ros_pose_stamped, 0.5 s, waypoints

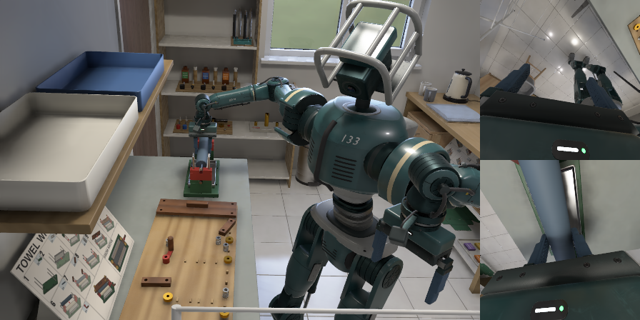R 181 -641 138, 0 0 -100, 86 -50 0, 43. L 298 388 371, 0 0 -100, 0 -100 0, 110. Base. Camera 864 690 887, -48 -74 -47, -85 53 4
right_pose: {position: {x: 0.1810, y: -0.6412, z: 0.1380}, orientation: {x: -0.867, y: -0.498, z: 0.001, w: 0.001}}
right_gripper: {position: 0.0434}
left_pose: {position: {x: 0.2978, y: 0.3879, z: 0.3706}, orientation: {x: -1.000, y: 0.000, z: 0.000, w: 0.000}}
left_gripper: {position: 0.1100}
base: {forward: 0.0000, left: 0.0000, turn_left: 0.000}

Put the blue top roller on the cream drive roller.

right_pose: {position: {x: 0.1817, y: -0.6405, z: 0.1235}, orientation: {x: -0.867, y: -0.498, z: 0.001, w: 0.000}}
right_gripper: {position: 0.0337}
left_pose: {position: {x: 0.2974, y: 0.3883, z: 0.3701}, orientation: {x: -1.000, y: 0.000, z: 0.000, w: 0.000}}
